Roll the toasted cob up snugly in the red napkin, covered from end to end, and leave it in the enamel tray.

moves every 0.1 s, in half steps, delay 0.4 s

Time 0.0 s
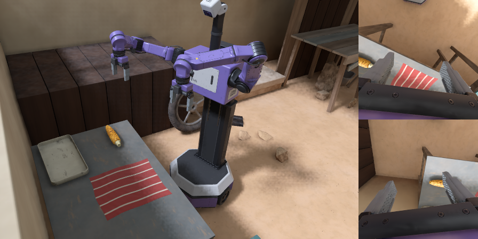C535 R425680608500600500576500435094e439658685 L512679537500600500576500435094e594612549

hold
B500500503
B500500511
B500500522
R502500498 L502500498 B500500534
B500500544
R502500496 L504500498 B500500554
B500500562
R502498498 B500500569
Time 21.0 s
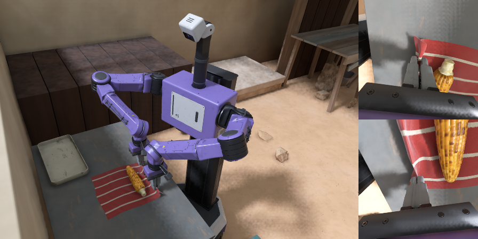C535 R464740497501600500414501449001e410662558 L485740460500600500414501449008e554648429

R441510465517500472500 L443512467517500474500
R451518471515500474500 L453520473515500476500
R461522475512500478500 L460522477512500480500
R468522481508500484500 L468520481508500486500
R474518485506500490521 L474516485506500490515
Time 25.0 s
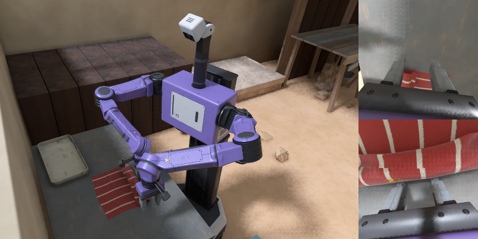C535 R470746472501600500449500586050e419672536 L484721419500600500414500450051e566648427

R445468467
R443476465
R439486463
R439494463
R437500463
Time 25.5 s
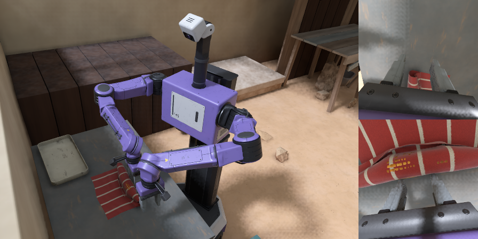C535 R462741468501600500450500586050e418669538 L484721419500600500414500450051e566648427

R437502463
R435506463
R439504463
R453486471
R476474485
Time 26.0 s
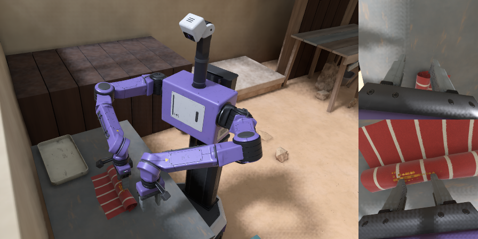C535 R449737460501600500449500586050e419667537 L484721419500600500414500450051e566648427

R522472512
R561482537
R577498548
R571510544
R547512529
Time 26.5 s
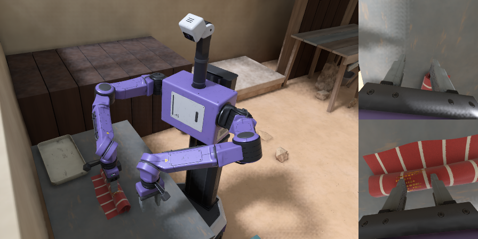C535 R439735454501600500450500586050e420666535 L484721419500600500414500450051e566648427

hold
hold
hold
hold
hold
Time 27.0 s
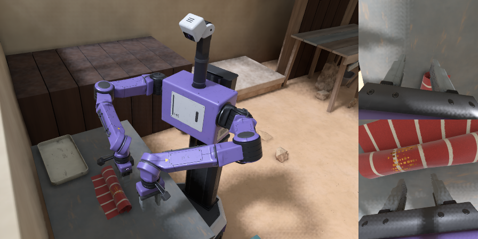C535 R452735461500600499450501586050e418665537 L484721419500600500414500450051e566648427

R500526500
R500552500
R496570498500500502500
R492568496
R484542492
R478512488500500500500
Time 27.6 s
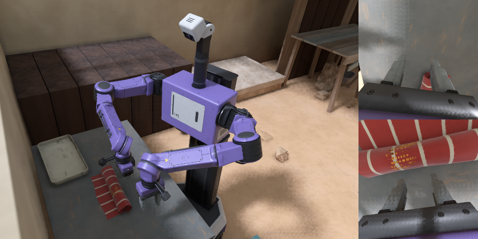C535 R452736462501600500449501586050e418666537 L484721419500600500414500450051e566648427

R468480481
R459462475
R449456469
R443460465
R439472463
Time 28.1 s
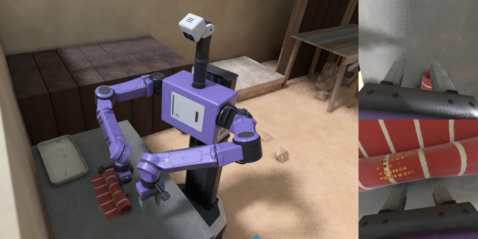C535 R450746460500600500449500586050e419671536 L484721419500600500414500450051e566648427

R437480463
R433490461
R431496461
R431502459
R433504461
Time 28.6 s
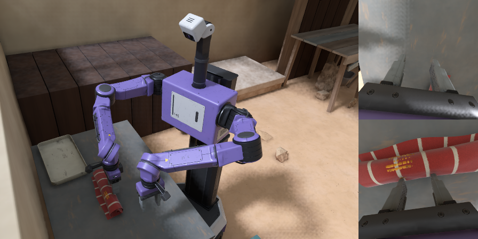C535 R439738454500600500449500586050e420668534 L484721419500600500414500450051e566648427

R435500463
R443490467500496500500
R462480477498480500500
R482472490498460502528
R496474500498438502500
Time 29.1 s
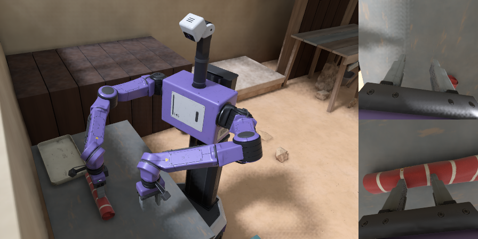C535 R425737446500600500449500586050e424668529 L484721419500600500414500450051e566648427

R504480506500424502500
R508488506500414500500
R508490506500410500500
R508492506500408500500
R510492508500408500500
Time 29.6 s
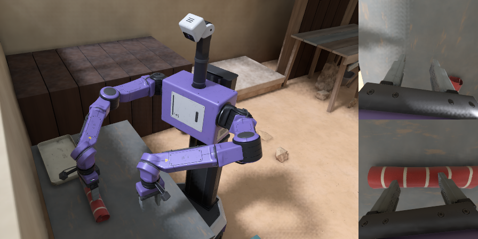C535 R419733443500600500431500572078e427667525 L484721419500600500414500450051e566648427

R510492508500410500500
R510492508500410500500
R508492506500410500500
R508492506500412500500
R506494506500426500500
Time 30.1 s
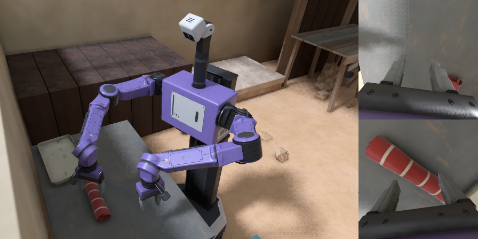C535 R421731444500600500401500517078e426664527 L484721419500600500414500450051e566648427

R506494506500444500500
R504496504502466500500
hold
hold
hold
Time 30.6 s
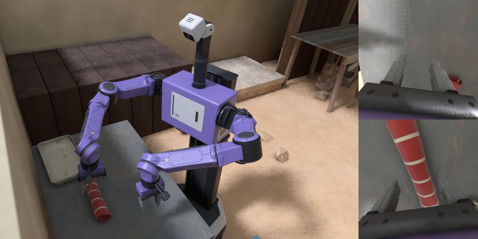C535 R423730445500600499407500463078e425662528 L484721419500600500414500450051e566648427

hold
R496522498498500500497
R494546496
R494568496
R496574498500500500486
R498566500
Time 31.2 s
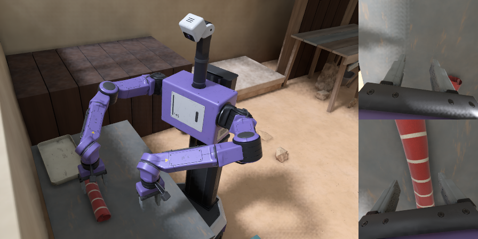C535 R423729446500600500414500449078e425661528 L484721419500600500414500450051e566648427

R500554500
R500534500
hold
hold
R500500500500500500478
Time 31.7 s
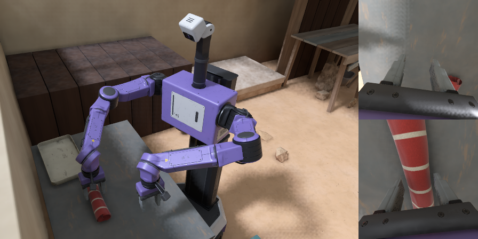C535 R422739445500600500414500449061e426667527 L484721419500600500414500450051e566648427

hold
R500500500
hold
hold
hold
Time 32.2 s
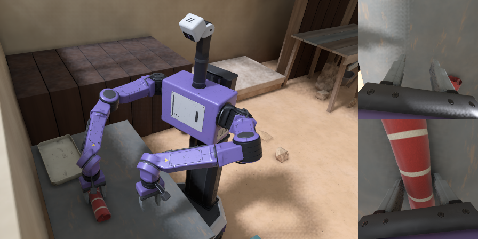C535 R422745445500600500414500449059e426670526 L484721419500600500414500450051e566648427

R502468500500500500490
R500436502
R486402512498500500500
R469390527
R441412553498498502500e459456561
R416446574498498504500
R398476588496496506500
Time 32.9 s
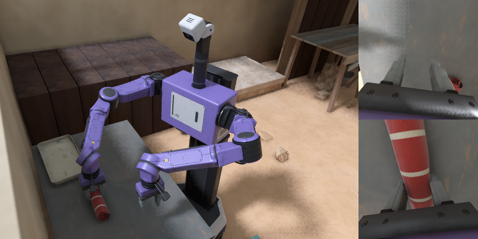C535 R422742445500600500414500449045e426668527 L484721419500600500414500450051e566648427

R390492594496496508500
R390496596496496508500
R390498596498496508500
R390498596498496506500
R388500596496496506500
